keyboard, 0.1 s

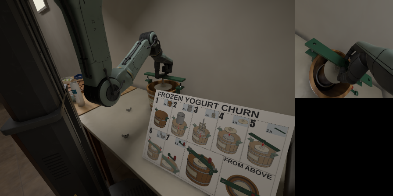R 67 289 807, -1 100 1, 69 0 73, 18, tips 23 31 129, 23 82 130, 8 54 76, -14 51 67. Base. Camera 505, -5 46 89, 99 10 0

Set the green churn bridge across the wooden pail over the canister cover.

> f2 x15
